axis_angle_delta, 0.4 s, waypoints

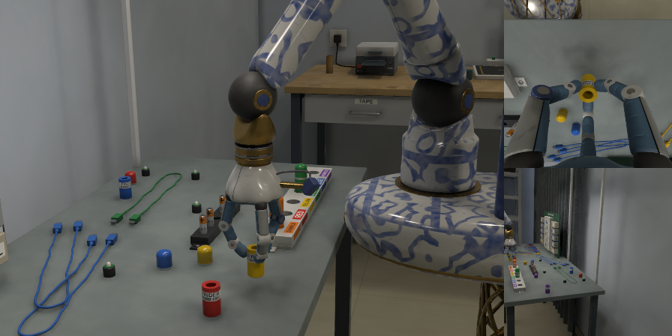R 336 316 66, 0 -1 -100, 50 87 0, 22, tips 0 -19 145, 17 9 145, -17 10 145. Base. Camera 61 1266 489, 27 -92 -28, -96 -28 -2

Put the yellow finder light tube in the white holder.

position: 0.3 -4.6 7.7; rotation: -0.40 0.38 -0.84 0.1; gripper: 0.8; thumb: 0.0 1.1 -0.5; index: -1.4 -0.7 -0.8; middle: 1.4 -0.8 -0.7
base: 0.1 0.0 0.0
